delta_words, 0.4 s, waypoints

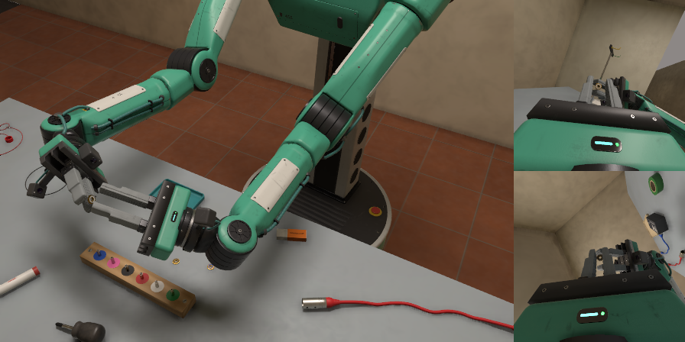R -267 513 492, 46 -11 -88, 42 90 11, 13. L -232 502 482, -91 -40 8, 18 -22 96, 24. Camera 735, 0 68 74, 100 0 0

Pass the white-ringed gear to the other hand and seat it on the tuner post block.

R up 1 away 1 close 12 L left 12 down 3 away 5 tipaway 0
